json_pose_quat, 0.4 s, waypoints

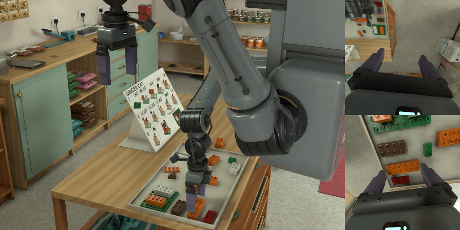R 334 -14 51, 0 1 -100, 18 -98 -1, 94. L 440 230 533, 0 0 -100, 0 100 0, 94. Base. Camera -202 997 831, 49 -78 -38, -85 -53 0
{"right": {"position": [0.334, -0.014, 0.051], "rotation": [0.003, -0.996, -0.091, 0.000], "gripper": 0.094}, "left": {"position": [0.440, 0.230, 0.533], "rotation": [0.000, 0.000, 1.000, 0.000], "gripper": 0.094}, "base": [0.000, 0.000, 0.000]}

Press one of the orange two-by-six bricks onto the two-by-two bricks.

{"right": {"position": [0.333, -0.015, 0.042]}}
